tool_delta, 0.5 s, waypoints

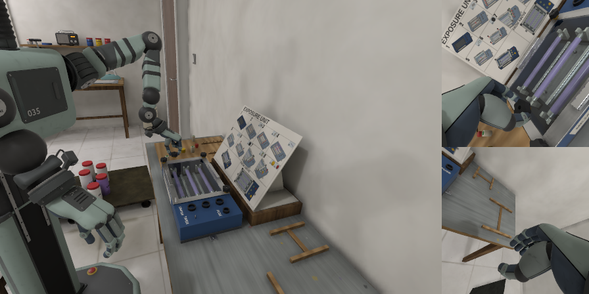R -203 336 306, 0 100 0, 99 0 -17, 35, tips 12 15 104, 17 62 105, 3 63 105, -10 63 102. L -187 446 896, 0 100 0, -97 0 -23, 11, tips 13 -22 104, 13 -54 106, 5 -38 52, -8 -36 47. Base. Camera 1376, 2 42 91, 100 -4 0

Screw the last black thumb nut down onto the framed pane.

R498500501500500500501t500500500i499500500m500500500r500500500 L693508498500501523489t502482494i502518494m500500500r500501500 B500500500
